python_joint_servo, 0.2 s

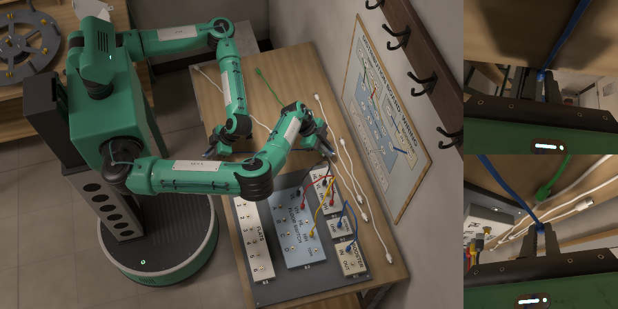R joints 102 25 -121 88 60 -75 -70, 744 -212 46, 52 -40 -76, 60 80 0, 13. L joints 82 5 -100 100 117 -84 84, 329 -81 -1, -59 8 -80, -12 -99 -1, 13. Torso joints 603. Base. Camera 348 -995 1542, 4 50 -87, 97 -22 -9
right.servo_j([1.779, 0.436, -2.107, 1.541, 1.049, -1.302, -1.223])
right.gripper.move(0.013)
left.servo_j([1.430, 0.091, -1.749, 1.738, 2.042, -1.463, 1.464])
left.gripper.move(0.013)
torso.move(0.603)
base.move(0.000, 0.000, 0.000)

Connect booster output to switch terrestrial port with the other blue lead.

right.servo_j([1.795, 0.457, -2.065, 1.514, 1.154, -1.297, -1.318])
right.gripper.move(0.000)
left.servo_j([1.463, 0.100, -1.721, 1.805, 1.990, -1.454, 1.529])
left.gripper.move(0.000)
